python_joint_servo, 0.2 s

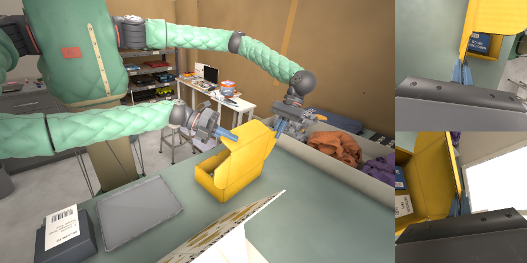R joints 75 11 -98 102 -1 -59 6, 753 295 238, 79 54 -29, 32 3 95, 2. L joints 75 70 -86 88 111 -71 -72, 762 515 184, 3 -44 -90, -99 -10 2, 2. Torso joints 760. Base. Camera 1095 -71 560, -71 47 -51, 55 83 0
right.servo_j([1.309, 0.186, -1.709, 1.786, -0.016, -1.021, 0.113])
right.gripper.move(0.002)
left.servo_j([1.305, 1.221, -1.496, 1.543, 1.939, -1.244, -1.251])
left.gripper.move(0.002)
torso.move(0.760)
base.move(0.000, 0.000, 0.000)

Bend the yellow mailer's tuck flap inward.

right.servo_j([1.277, 0.178, -1.742, 1.771, -0.237, -1.052, 0.160])
right.gripper.move(0.000)
left.servo_j([1.303, 1.220, -1.494, 1.536, 1.957, -1.250, -1.259])
left.gripper.move(0.000)
